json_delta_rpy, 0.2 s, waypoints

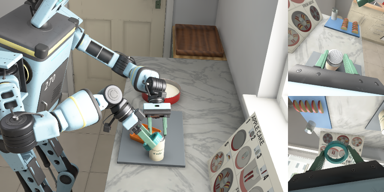R 586 -296 245, 72 -6 -69, -26 90 -35, 68. L 575 -96 134, 24 -78 -57, -96 -28 -1, 47. Camera 775 -1301 1045, -18 84 -52, 97 23 3

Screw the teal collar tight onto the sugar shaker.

{"right": {"position": {"x": 0.6, "y": 0.5, "z": -0.8}, "rotation": {"roll": 0.1, "pitch": 0.1, "yaw": -0.1}, "grip": 0.52}, "left": {"position": {"x": 0.7, "y": 0.1, "z": -2.7}, "rotation": {"roll": 0.5, "pitch": -0.1, "yaw": 0.1}, "grip": 0.39}}
